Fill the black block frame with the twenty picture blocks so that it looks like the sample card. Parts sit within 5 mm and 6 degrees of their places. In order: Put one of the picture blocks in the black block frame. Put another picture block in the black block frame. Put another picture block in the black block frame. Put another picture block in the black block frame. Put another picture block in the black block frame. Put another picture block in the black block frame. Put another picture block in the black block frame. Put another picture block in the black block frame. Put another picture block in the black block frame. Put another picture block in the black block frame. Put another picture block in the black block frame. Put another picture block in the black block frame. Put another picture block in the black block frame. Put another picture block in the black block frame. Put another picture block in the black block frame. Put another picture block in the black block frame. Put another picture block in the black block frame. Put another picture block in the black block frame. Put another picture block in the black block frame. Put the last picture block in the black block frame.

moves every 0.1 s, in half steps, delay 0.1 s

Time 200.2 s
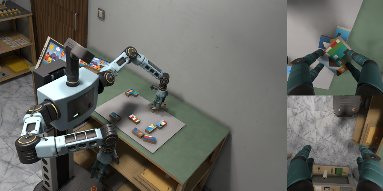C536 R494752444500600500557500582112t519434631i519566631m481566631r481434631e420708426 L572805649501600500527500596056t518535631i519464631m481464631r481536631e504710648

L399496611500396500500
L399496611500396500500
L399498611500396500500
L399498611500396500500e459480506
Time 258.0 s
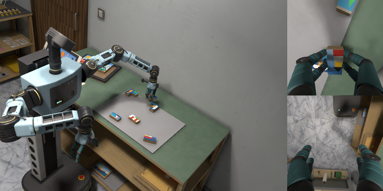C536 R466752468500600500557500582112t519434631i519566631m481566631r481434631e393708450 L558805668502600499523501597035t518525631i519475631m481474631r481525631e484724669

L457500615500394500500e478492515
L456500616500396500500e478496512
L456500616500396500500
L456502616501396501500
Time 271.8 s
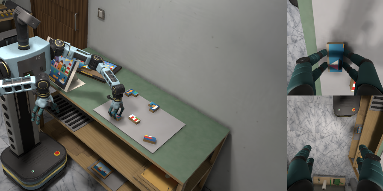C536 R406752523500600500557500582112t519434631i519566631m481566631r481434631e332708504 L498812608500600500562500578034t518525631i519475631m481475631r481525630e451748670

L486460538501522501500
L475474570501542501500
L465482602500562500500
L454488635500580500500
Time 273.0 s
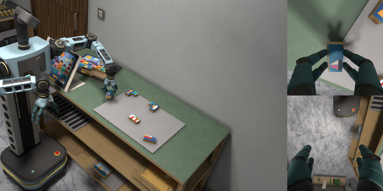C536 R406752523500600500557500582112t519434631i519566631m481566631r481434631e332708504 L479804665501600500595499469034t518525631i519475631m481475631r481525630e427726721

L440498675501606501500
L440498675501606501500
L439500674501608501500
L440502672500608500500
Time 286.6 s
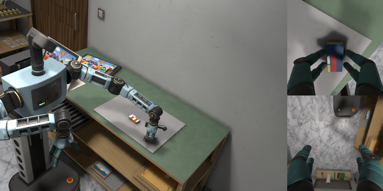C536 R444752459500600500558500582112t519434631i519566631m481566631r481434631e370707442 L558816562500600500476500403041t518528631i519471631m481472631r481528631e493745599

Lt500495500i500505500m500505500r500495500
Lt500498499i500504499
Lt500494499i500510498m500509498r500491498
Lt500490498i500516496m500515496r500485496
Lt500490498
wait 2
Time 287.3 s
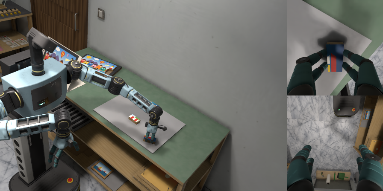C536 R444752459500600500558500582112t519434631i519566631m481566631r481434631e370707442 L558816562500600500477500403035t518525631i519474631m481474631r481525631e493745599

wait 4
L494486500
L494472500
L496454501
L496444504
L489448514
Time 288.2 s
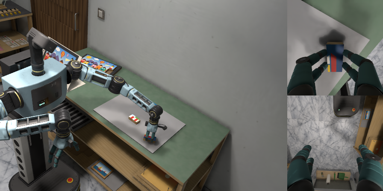C536 R444752459500600500558500582112t519434631i519566631m481566631r481434631e370707442 L558810562500600500477500403035t518525631i519474631m481474631r481525631e493743602

L477462531
L460474559500502500500
L444482586500504500500
L428486612500506500500
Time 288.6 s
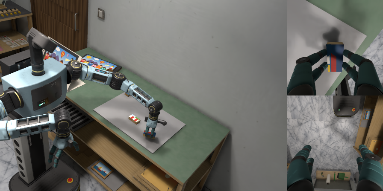C536 R444752459500600500558500582112t519434631i519566631m481566631r481434631e370707442 L555806567501600500476500403035t518525631i519474631m481474631r481525631e493741616

L416488629499508501500
L409492639500508503500
L405494643500510503500
L405496643500508503500
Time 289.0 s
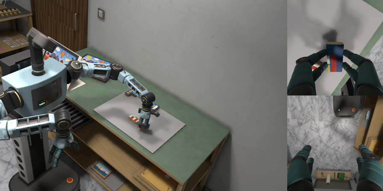C536 R444752459500600500558500582112t519434631i519566631m481566631r481434631e370707442 L541804589502600500472500404035t518525631i519474631m481474631r481525631e484737640

L405498643500508503500
L405498643501508504500
L405500643501510504500
L406500644500510503500
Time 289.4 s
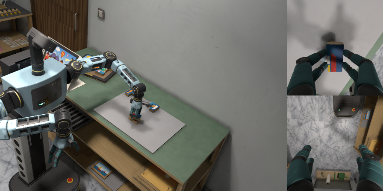C536 R444752459500600500558500582112t519434631i519566631m481566631r481434631e370707442 L528804608501600500468500405035t518525631i519474631m481474631r481525631e469727657

L406500644500508503500e390430562
L406500644500508503500e388436551
L406500644500508503500
L406502644500508503500
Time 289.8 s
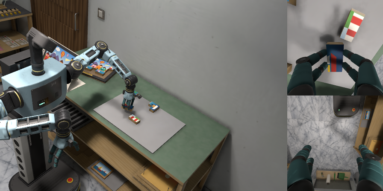C536 R444752459500600500558500582112t519434631i519566631m481566631r481434631e370707442 L514804631501600500463500407035t518525631i519474631m481474631r481525631e451716666

L408502640500508500500
L415504630500508500500
L424504614e421474507
L441504588501506501500
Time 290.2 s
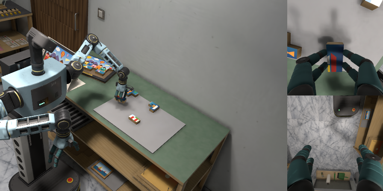C536 R444752459500600500558500582112t519434631i519566631m481566631r481434631e371707442 L500805652501600499459500409035t518525631i519474631m481474631r481525631e436708669

L458504560
L475504535
hold
L493500507
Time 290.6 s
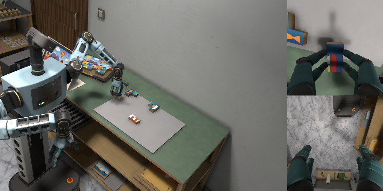C536 R444752459500600500558500582112t519434631i519566631m481566631r481434631e371707442 L494806662500600500457500410035t518525631i519474631m481474631r481525631e431707669

hold
hold
hold
hold
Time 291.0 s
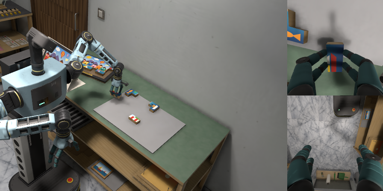C536 R444752459500600500558500582112t519434631i519566631m481566631r481434631e371707442 L494806662500600500457500410035t518525631i519474631m481474631r481525631e431707669

hold
L499498499
L500498497
hold
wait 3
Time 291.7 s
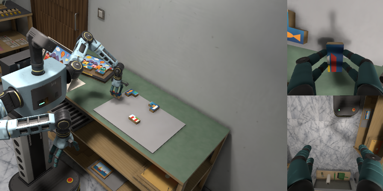C536 R444752459500600500558500582112t519434631i519566631m481566631r481434631e371707442 L494806662500600500457500410035t518525631i519474631m481474631r481525631e431707669

B498501500
B492502500
B483504500
B473507500
B465510500
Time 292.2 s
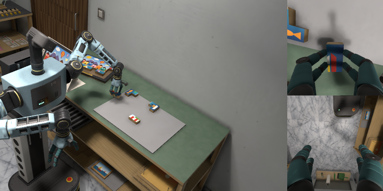C536 R441752464499600500558500582112t519434631i519566631m481566631r481434631e366707447 L490806667500600500457500410035t518525631i519474631m481474631r481525631e427707674

B457511500
B450513500
B443515500
B438516500
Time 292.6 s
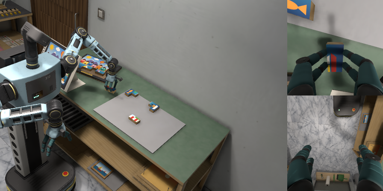C536 R427752480500600500558500582112t519434631i519566631m481566631r481434631e353707463 L476806683500600500457500410035t518525631i519474631m481474631r481525631e413707690

B434517500
B432518500
B431518500
B431518500
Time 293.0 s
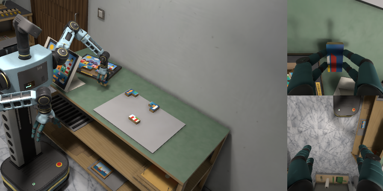C536 R410752500500600500558500582112t519434631i519566631m481566631r481434631e334707485 L460806703500600500457500410035t518525631i519474631m481474631r481525631e395707712

B432518500
B434517500
B438516501
B443515501
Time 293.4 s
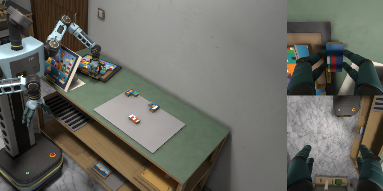C536 R392752523500600500558500582112t519434631i519566631m481566631r481434631e316707507 L441806725500600500457500410035t518525631i519474631m481474631r481525631e376707734

B449513500
B456511500
B464510500
B473508500
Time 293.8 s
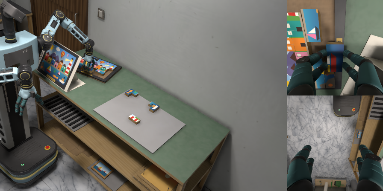C536 R378752539500600500558500582112t519434631i519566631m481566631r481434631e303707522 L427806742500600500457500410035t518525631i519474631m481474631r481525631e364707749

B482505500
B491502500
hold
hold
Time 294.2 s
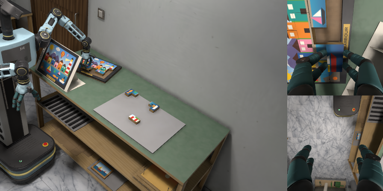C536 R373752544500600500558500582112t519434631i519566631m481566631r481434631e300707526 L423806747500600500457500410035t518525631i519474631m481474631r481525631e360707753

hold
hold
hold
hold
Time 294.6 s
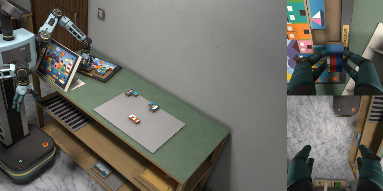C536 R374752544500600500558500582112t519434631i519566631m481566631r481434631e300707526 L423806746500600500457500410035t518525631i519474631m481474631r481525631e360707753

hold
hold
L497500500
L494502503
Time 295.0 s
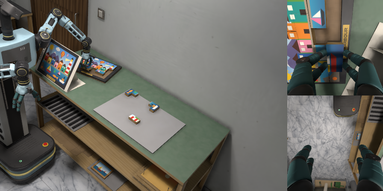C536 R374752544500600500558500582112t519434631i519566631m481566631r481434631e300707526 L423806746500600500457500410035t518525631i519474631m481474631r481525631e361707753

L489504505
L487506507500498500500
L489508505
L494510503
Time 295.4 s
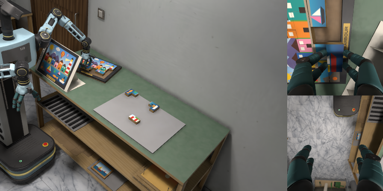C536 R374752544500600500558500582112t519434631i519566631m481566631r481434631e300707526 L422807747500600500457500409035t518525631i519474631m481474631r481525631e360707753

L496510501
L497512500
L497512500
L497514500
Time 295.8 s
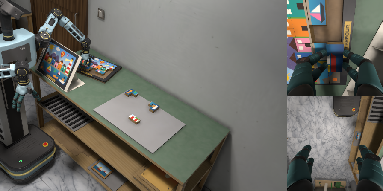C536 R374752544500600500558500582112t519434631i519566631m481566631r481434631e300707526 L422809748500600500458500409035t518525631i519474631m481474631r481525631e361708753

L497512500
L496508504
L493504510
L491500511
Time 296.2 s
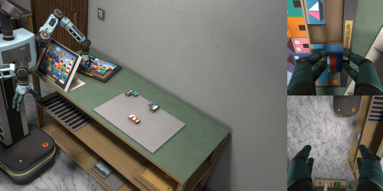C536 R374752544500600500558500582112t519434631i519566631m481566631r481434631e300707526 L421811748500600500458500409035t518525631i519474631m481474631r481525631e362708753

L493500510
hold
L497502503
hold
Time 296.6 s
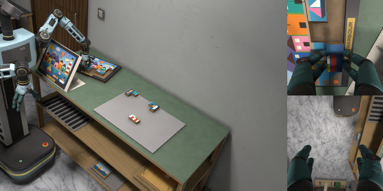C536 R374752544500600500558500582112t519434631i519566631m481566631r481434631e300707526 L421811749500600500458500409035t518525631i519474631m481475631r481525631e361708753

L497500500
L499500499
hold
hold
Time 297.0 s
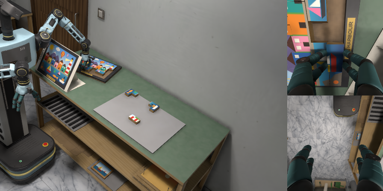C536 R374752544500600500558500582112t519434631i519566631m481566631r481434631e300707526 L421812749500600500458500409035t518525631i519474631m481475631r481525631e362708753

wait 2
Lt500496499i500508498m500507498r500493498
Lt500501500i500501500m500501500r500501500
Lt500502500i500498500m500498500r500502500
Lt500503500i500497500m500497500r500503500
hold
Lt500501500
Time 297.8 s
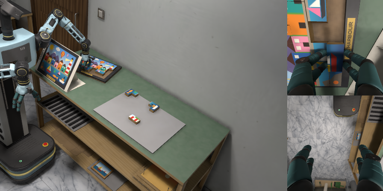C536 R374752544500600500558500582112t519434631i519566631m481566631r481434631e300707526 L421812749500600500458500409040t518528631i519472631m481472631r481528631e362708753

hold
hold
L497492500
L500484497t500506500i500494500m500494500r500506500
L511476492500498500500t500514500i500486500m500487500r500513500
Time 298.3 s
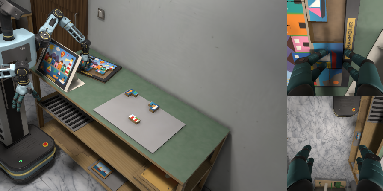C536 R374752544500600500558500582112t519434631i519566631m481566631r481434631e300707526 L421811749500600500458500409042t518529631i519471631m481471631r481529631e361708753

L529474483500494500500i500487500m500487500
L557476467500488500500
L583480453500482500500e559526498
L610486438499476499500r500502500e585540493
